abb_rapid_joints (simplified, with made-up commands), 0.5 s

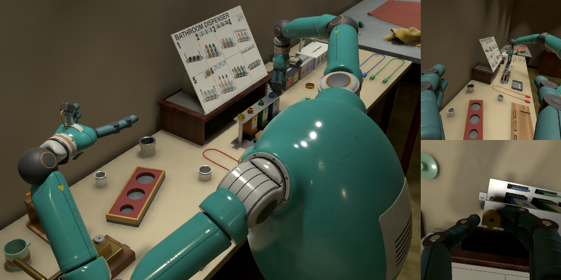R joints 102 94 -113 63 -62 71 59, 441 -645 130, -1 -1 -100, -22 98 -1, 31, tips 0 -24 146, 12 24 146, -12 23 147. L joints 31 62 26 110 -48 70 -126, 427 259 422, 28 -96 -7, -96 -29 5, 126, tips 0 75 145, 12 -74 147, -12 -74 147. Torso joints 450. Base. Camera -328 882 969, 49 -68 -54, -81 -59 0
T_ROB_R: MoveAbsJ [102.0,94.2,-113.2,62.8,-61.6,70.6,59.3], v10, fine, tool0;
T_ROB_R: g_MoveTo 30.8;
T_ROB_R: Set_thumb [0.0,-24.5,145.5];
T_ROB_R: Set_index [11.5,23.5,146.5];
T_ROB_R: Set_middle [-11.5,23.2,146.6];
T_ROB_L: MoveAbsJ [31.3,61.9,26.3,109.5,-47.5,70.4,-125.5], v10, fine, tool0;
T_ROB_L: g_MoveTo 126.1;
T_ROB_L: Set_thumb [0.0,75.1,145.4];
T_ROB_L: Set_index [11.5,-74.1,146.5];
T_ROB_L: Set_middle [-11.5,-74.1,146.5];
Set_torso [450.0];
Set_base [0.0,0.0,0.0];

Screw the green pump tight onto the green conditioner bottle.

T_ROB_R: MoveAbsJ [98.6,93.8,-108.8,62.2,-62.9,71.5,-3.7], v40, fine, tool0;
T_ROB_R: g_MoveTo 31.0;
T_ROB_R: Set_thumb [0.0,-24.0,144.8];
T_ROB_R: Set_index [11.5,23.7,146.4];
T_ROB_R: Set_middle [-11.5,23.1,146.6];
T_ROB_L: MoveAbsJ [31.2,61.7,26.1,109.4,-47.6,70.4,-125.7], v10, fine, tool0;
Set_torso [451.1];
Set_base [-0.1,0.0,0.0];
